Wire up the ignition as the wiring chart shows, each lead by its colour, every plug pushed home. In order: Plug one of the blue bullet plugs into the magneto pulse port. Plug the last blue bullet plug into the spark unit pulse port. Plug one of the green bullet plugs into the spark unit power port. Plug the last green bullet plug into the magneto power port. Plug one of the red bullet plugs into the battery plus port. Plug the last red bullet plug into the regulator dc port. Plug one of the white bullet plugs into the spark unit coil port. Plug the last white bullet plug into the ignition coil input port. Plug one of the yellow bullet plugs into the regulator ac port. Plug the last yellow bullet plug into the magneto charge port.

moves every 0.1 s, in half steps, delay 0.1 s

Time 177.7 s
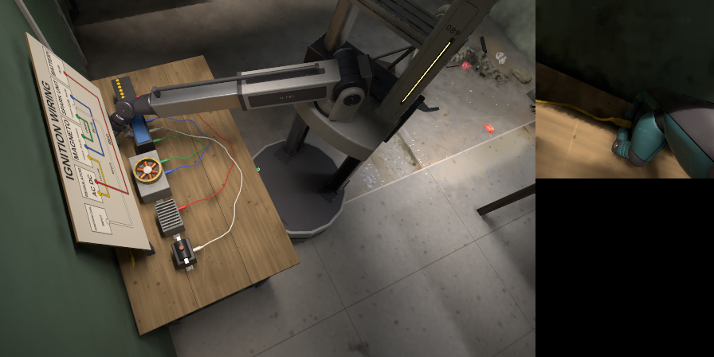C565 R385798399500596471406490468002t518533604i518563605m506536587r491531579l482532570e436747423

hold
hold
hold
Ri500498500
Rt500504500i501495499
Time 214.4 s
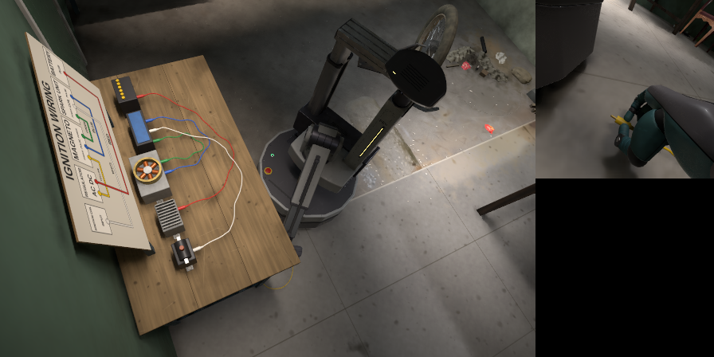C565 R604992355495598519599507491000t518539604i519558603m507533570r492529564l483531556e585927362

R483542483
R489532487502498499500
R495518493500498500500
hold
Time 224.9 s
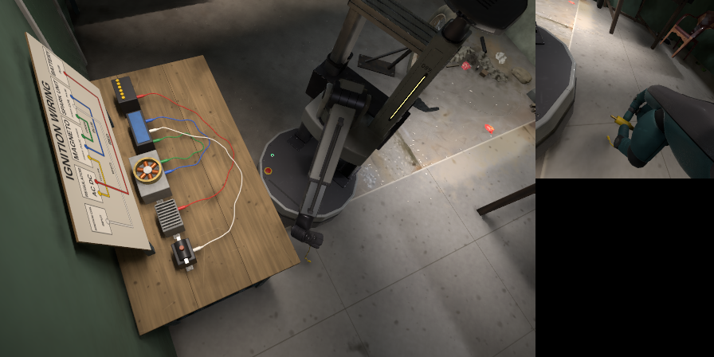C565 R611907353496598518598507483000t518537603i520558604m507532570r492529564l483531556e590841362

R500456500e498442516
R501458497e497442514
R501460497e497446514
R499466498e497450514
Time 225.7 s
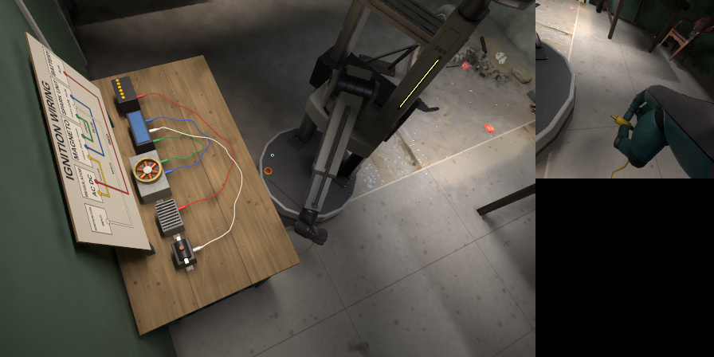C565 R611889353496598518598507483000t518537603i520558604m507532570r492529564l483531556e590824362

hold
hold
hold
Rt501507496
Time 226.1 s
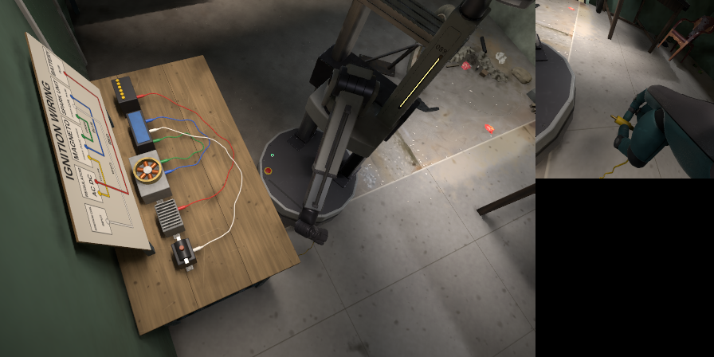C565 R611888353496598518598507483000t518537603i520558604m507532570r492529564l483531556e590823362

hold
hold
R501498497e497482514
R501486497e499472515
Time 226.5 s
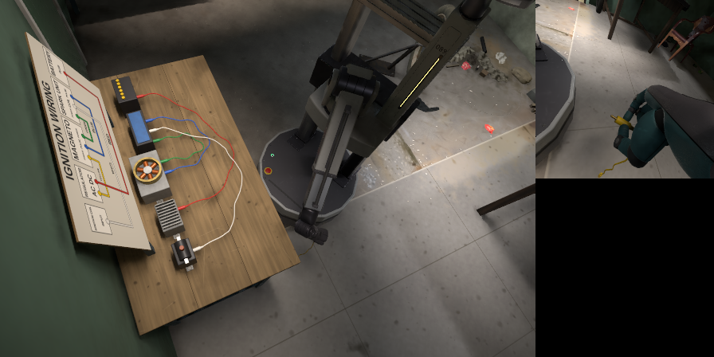C565 R611888353496598518598507483000t518537604i520558604m507532570r492529564l483531556e590823362

R499472498e498458516
R500460500e498446518
R500450500e498436518
R501448497e498434516
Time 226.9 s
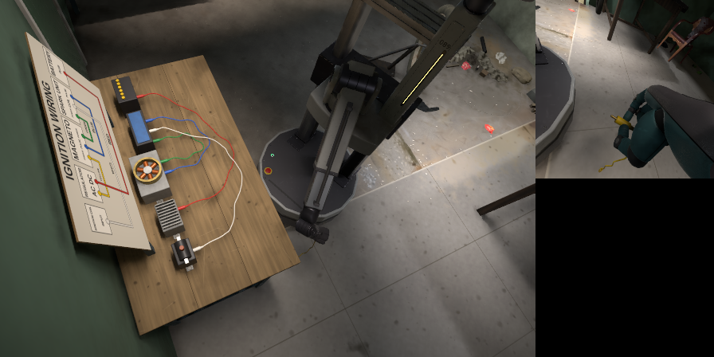C565 R611882353496598518598507483000t518537604i520558604m507532570r492529564l483531556e590817362

R499452498e498438516
R499456498e496442517
R499462498e498446518
R501460497e498446516
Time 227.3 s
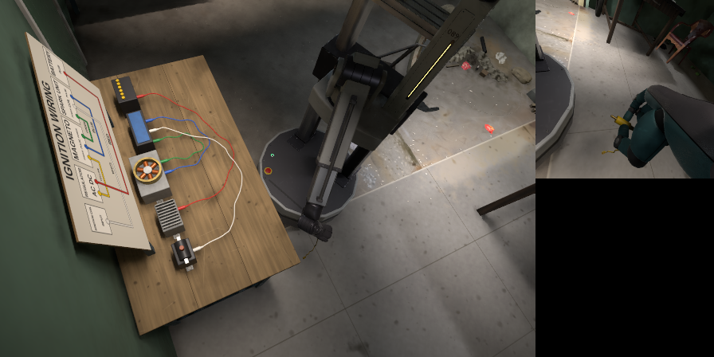C565 R611871353496598518598507483000t518537604i520558604m507532570r492529564l483531556e590806362

R502466499e498450518
R500464500e499450520
R499462498e496448519
R499462498e496446519
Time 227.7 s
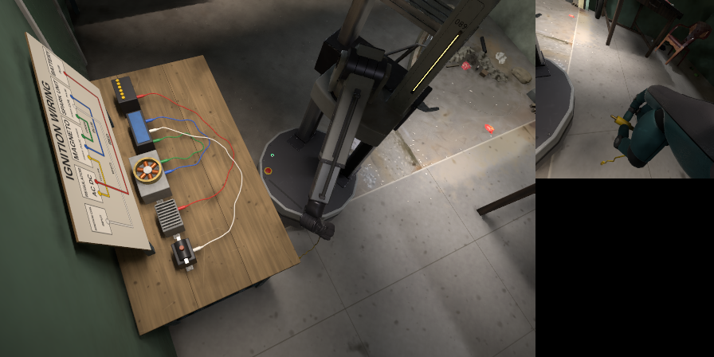C565 R611864353496598518598507483000t518537604i520558604m507532570r492529564l483531556e591798361

R499462498e496446519
R499464498e496448519
R501474497e496458519
R501488497
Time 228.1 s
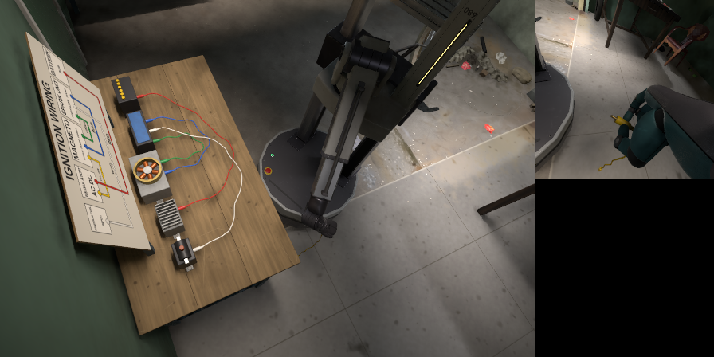C565 R611855353496598518598507483000t518537604i520558604m507532570r492529564l483531556e590789361

hold
hold
hold
hold
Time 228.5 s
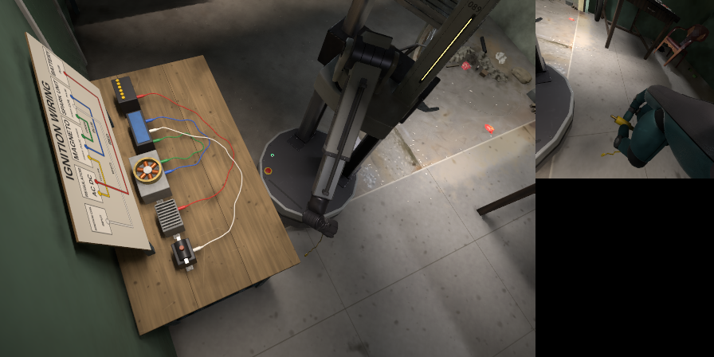C565 R611852353496598518598507483000t518537604i520558604m507532570r492529564l483531556e590787361

hold
hold
hold
hold
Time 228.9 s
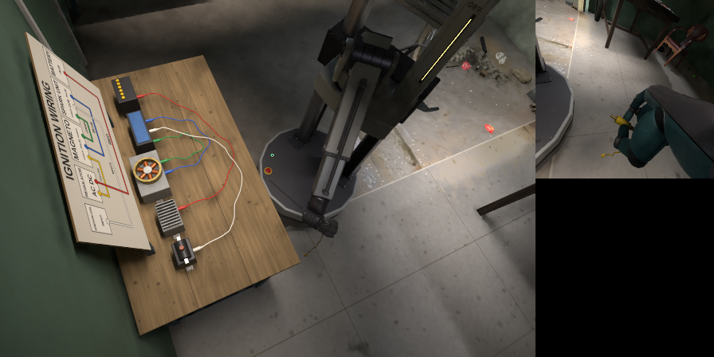C565 R611852353496598518598507483000t518537604i520558604m507532570r492529564l483531556e590787361

hold
hold
hold
hold
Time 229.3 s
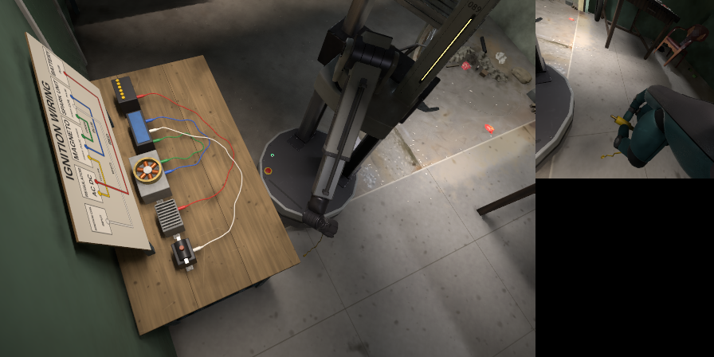C565 R611852353496598518598507483000t518537604i520558604m507532570r492529564l483531556e590787361

hold
hold
hold
hold
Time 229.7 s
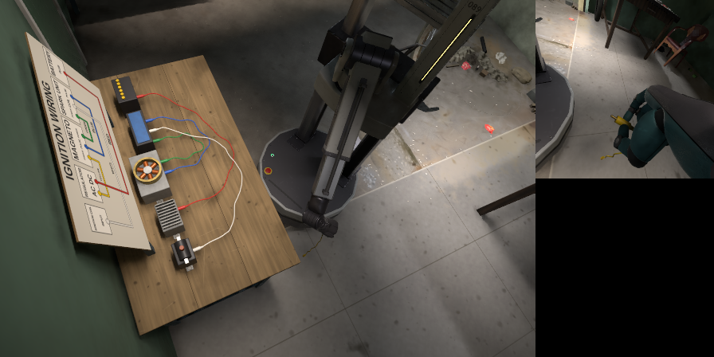C565 R611852353496598518598507483000t518537604i520558604m507532570r492529564l483531556e590787361

hold
hold
hold
hold
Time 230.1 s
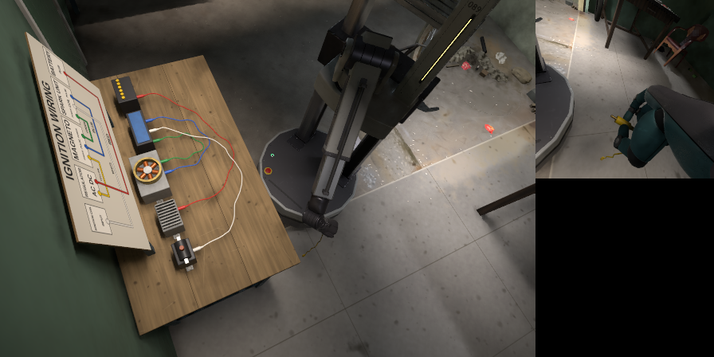C565 R611852353496598518598507483000t518537604i520558604m507532570r492529564l483531556e590787361

hold
hold
hold
Rt502507497i501492494
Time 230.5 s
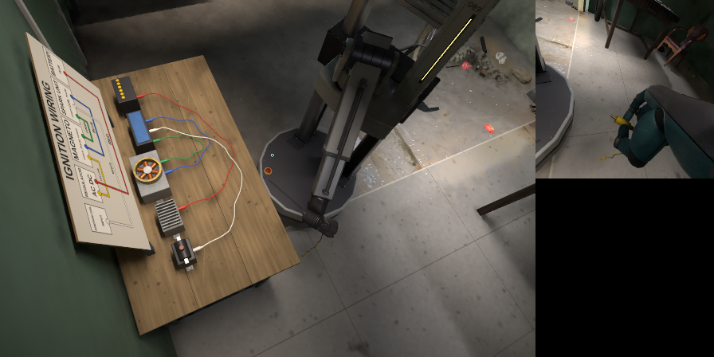C565 R611852353496598518598507483000t518537604i520558604m507532570r492529564l483531556e590787361

hold
hold
hold
Rt500509496i501493497
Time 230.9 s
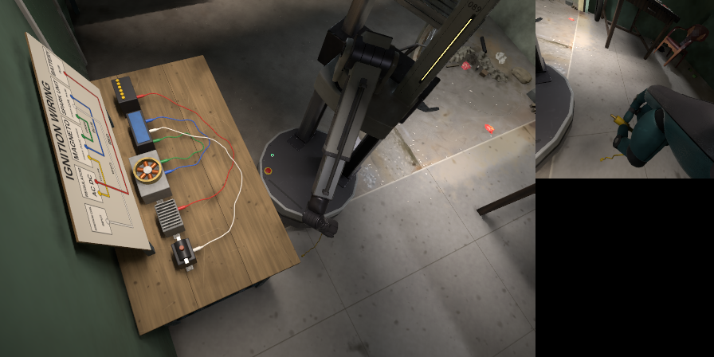C565 R611852353496598518598507483000t519537604i520556602m507532570r492529564l483531556e590787361

hold
hold
hold
hold
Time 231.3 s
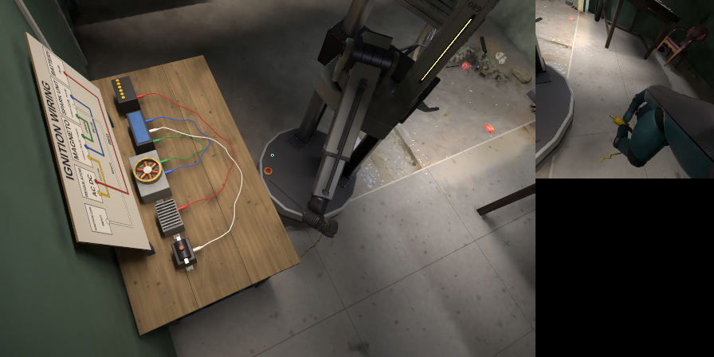C565 R611852353496598518598507483000t519537605i521556603m507532570r492529564l483531556e590787361

hold
Rt501509494
hold
hold
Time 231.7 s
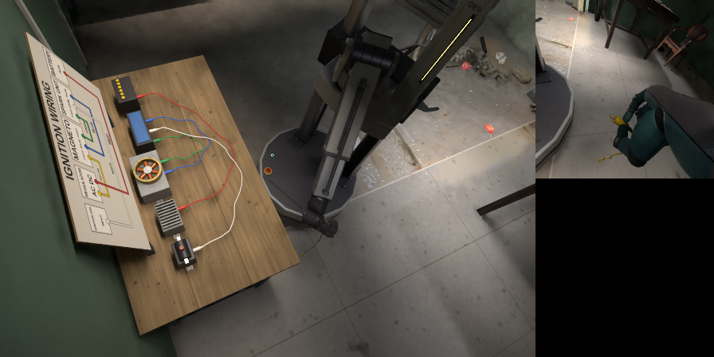C565 R611852353496598518598507483000t519537605i521556603m507532570r492529564l483531556e590787361

R502484495500506500500
R508456486500514500500
R514428480500522500500
R516412475500528500500
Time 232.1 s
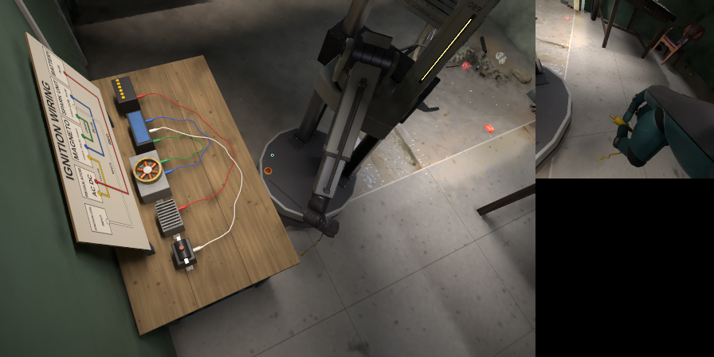C565 R611849353496598518598507480000t519537605i521556603m507532570r492529564l483531556e591783362

R517400472500530500500t500510493
R519396471500532500500t500512492i500492495
R519396471499532498500t501513491i501490494
R518396469499532498500t502515489i502489493
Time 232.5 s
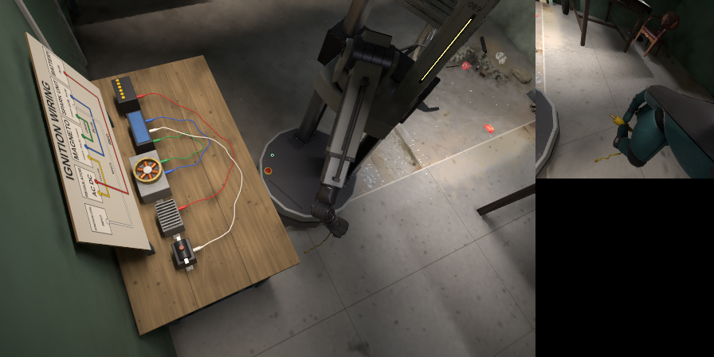C565 R615827347500598518591508458000t519537605i520556603m507532570r492529564l483531556e594765364

R517398466500532500500t502517487i503488491
R517400461500532500500t502519486i503486491
R516404453500530500500t502520485i504486490
R513408444500528500500i503486490
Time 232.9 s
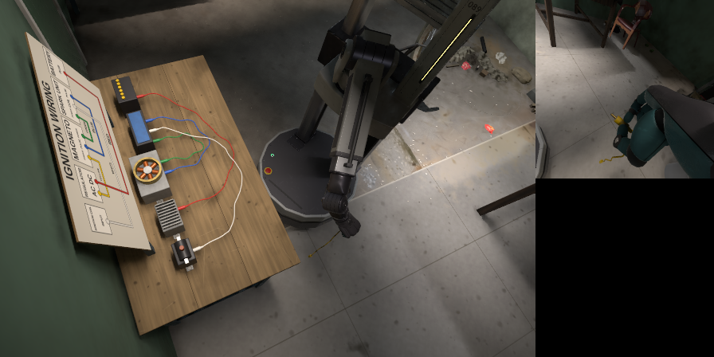C565 R619804340504598517579507439000t519537605i519556603m507532570r492529564l483531556e598746365

R511410438500528500500t502520484
R511410438498530501500
R508408441498532501500
R505406445499534498500
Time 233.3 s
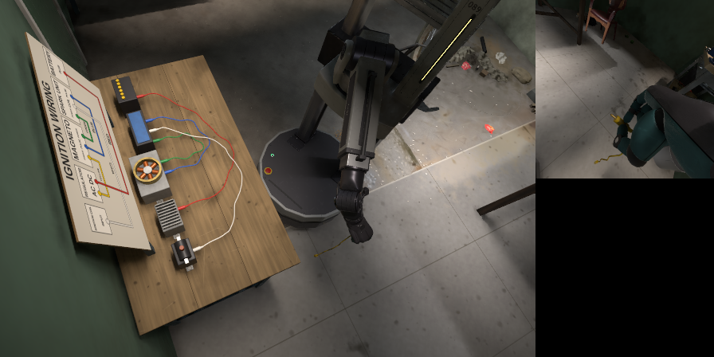C565 R621787330507598516566508426000t519537606i520556603m507532570r492529564l483531556e601729360

R498408449499536498500
R490410452497538499500
R488412457497540499500
R488414462498540501500
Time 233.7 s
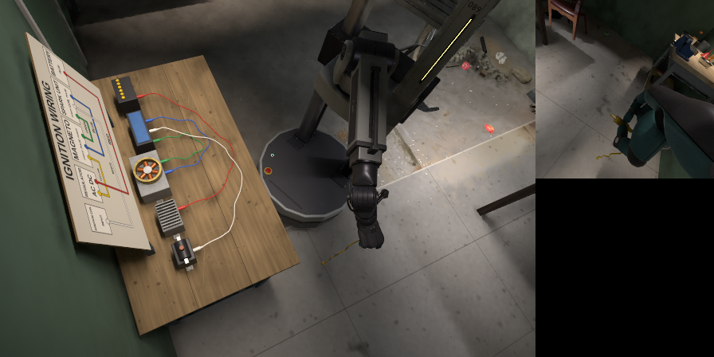C565 R621764319512599512543506410000t519537606i520556603m507532570r492529564l483531556e604713357

R488416468498540501500
R487416473498538501500t502520483i503486491
R488414479499538498500
R487414483500538500500
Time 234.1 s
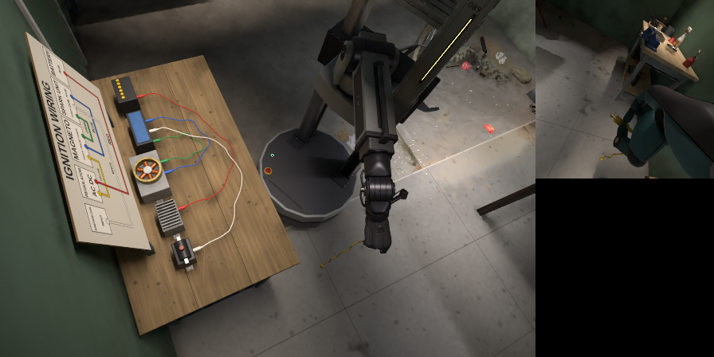C565 R618745312515599507516505401000t519537606i520556603m507532570r492529564l483531556e607699356

R488416490498538501500
R487420494498538501500
R483424500498540501500
R476428505499540503500t501520482i503487492
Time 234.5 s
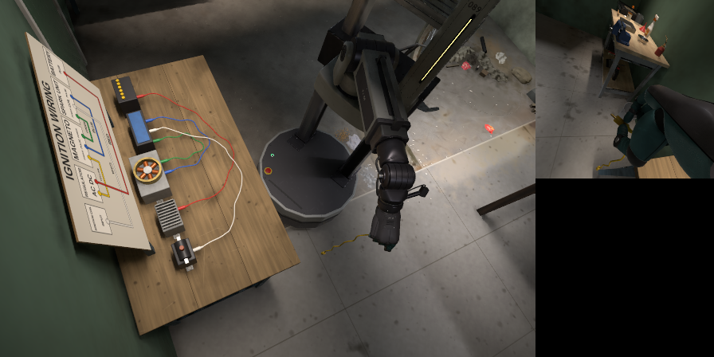C565 R616727310517599501488504401000t519537606i519556603m507532570r492529564l483531556e610684358

R474432510501538502500
R471436513501538502500
R469438518501538502500
R469438525501538502500
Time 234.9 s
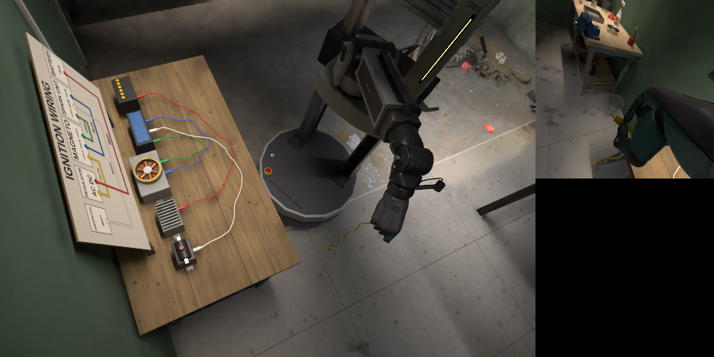C565 R610711313516599496460503408000t519538605i519557603m507532570r492529564l483531556e612672361

R469438525501538502500
R467438521501538504500
R468438512501538504500
R467438504501538504500
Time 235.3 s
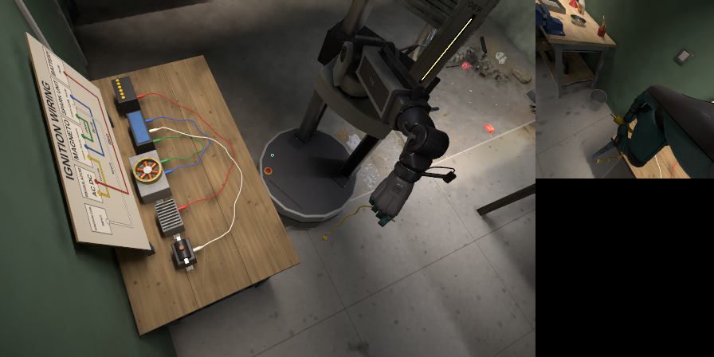C565 R604699318514599491439502420000t519538605i519557603m507532570r492529564l483531556e613661364

R468438499503540501500
R469438497503540501500
R471440496501536504500
R471444496501534504500
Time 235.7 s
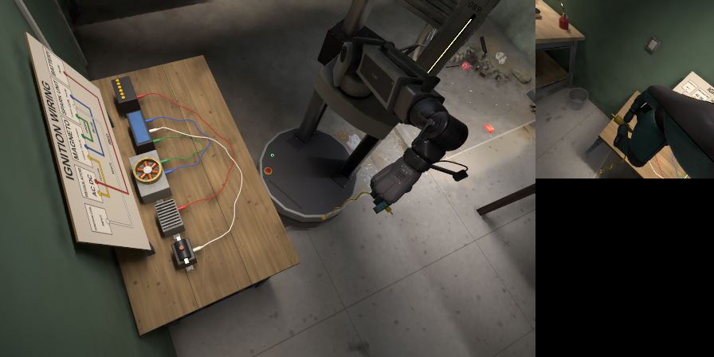C565 R597683319510599488417501444000t519538605i519557603m507532570r492529564l483531556e614649361

R479460495503526501500
R490482495503512501500
Rt500518484i502488494
Rt500514488i502493497m500500499r500500498
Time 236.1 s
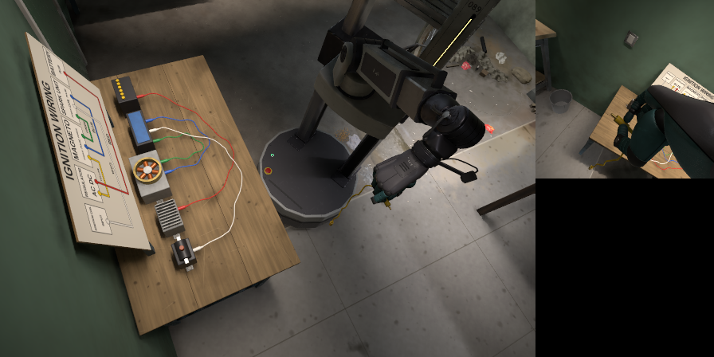C565 R592674319506599487409500459000t519538605i519557603m507532570r492529564l483531556e614641357

Rt499511490i500495498
Rt501509492i500493496
Rt501505500i501491494r500500499
R499506492t501507498i502489492m500500501
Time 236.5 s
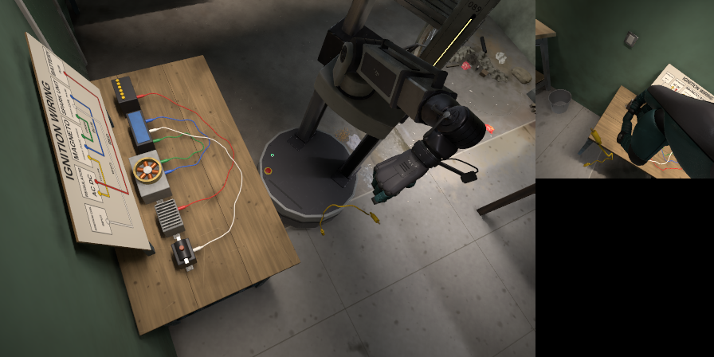C565 R592674319506599487409500459000t517544599i520555603m507532569r492529564l483531556e615641357

Rt502510495i503488490
R500504494t502513492i503487489
Rt503514491i504486488
R500504496
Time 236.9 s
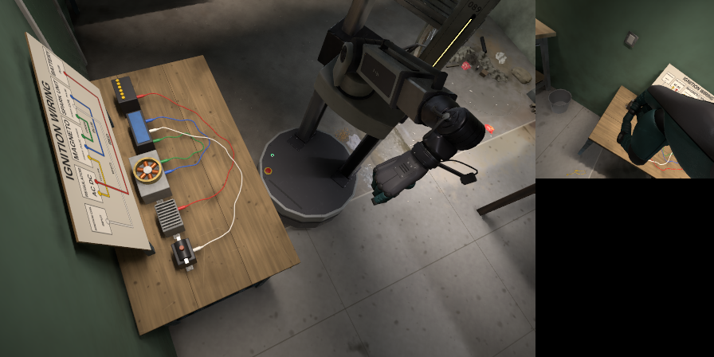C565 R592675319506599487409500459000t517544601i520553602m507532570r492529564l483531556e614641356

Rt503510494i503489492m500500498r500499497l500500499
Rt502505497i502494495m500499497l500500498
Rt501500500i501499498l500500497
Rt500497502i500501500m500500501r499500499l501500500
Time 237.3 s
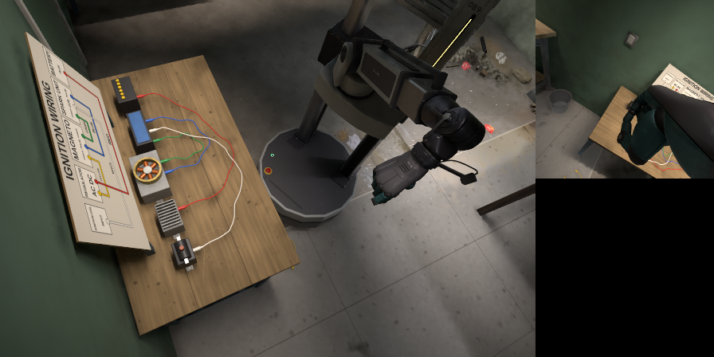C565 R592675319506599487409500459000t517544601i520553602m507532568r493528562l483531555e614641356

R501506497t500497501i501501499r499501501l500500502
R503524497501488497500t500496502i500502500m500502506r499501504
R506546498500472496500t500493502i499506501m500503510r500501505l500500506
R508560499500462494500t500490503i498509503m500502511r500501510l500500510
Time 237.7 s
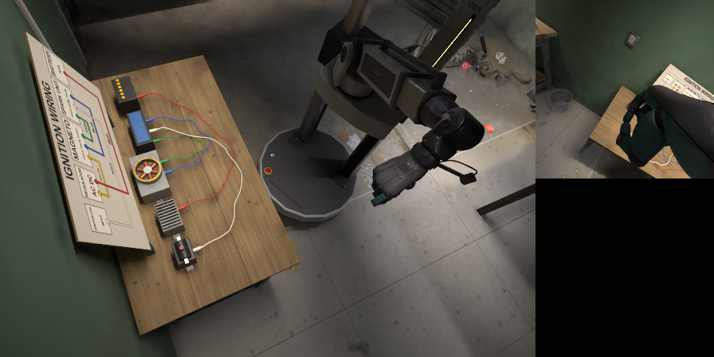C565 R592676319507599488410501456000t517541602i520555602m507532570r492528563l482531555e614642357

R510564498499460492500t500492501m499503509r500501508l500501510
R510566498502460493500t500496500i499504501m499503508
R510566498502460493500m500501505r500501503
R512564498503460492500m500501504r500501503l500501502
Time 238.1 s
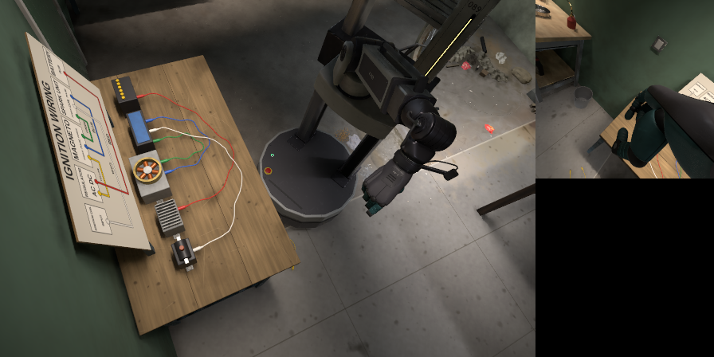C565 R594687319514599490423504436003t517532604i518564605m506535581r492530573l482531565e609653362

R512564498503460492500r499501503l500501502
R511562496504462494500t500501500r499501503l500501502
R512564498504462494500l500501502
R512564498506460493500l500500503
